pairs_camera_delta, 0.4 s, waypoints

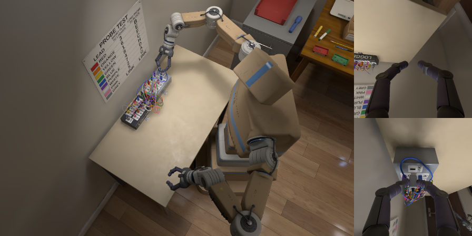R -96 -302 1568, -28 82 50, 86 45 -26, 12, tips 0 -14 146, 0 14 146. L -36 290 1219, -66 20 73, -19 89 -42, 20, tips 0 18 146, 0 -18 147. Base. Camera 1389, -2 -43 -90

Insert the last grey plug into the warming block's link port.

R: position x=+0 y=+1 z=+1 rotation rx=+0.0 ry=+0.0 rz=+0.1 grip=-12 thumb thumb_x=+0 thumb_y=+12 thumb_z=-5 index index_x=+0 index_y=-18 index_z=-8 | L: position x=+0 y=+0 z=+0 grip=-1 thumb thumb_x=+0 thumb_y=+0 thumb_z=+0 index index_x=+0 index_y=+0 index_z=+0 | base forward=+0 left=+0 turn_left=+0.0
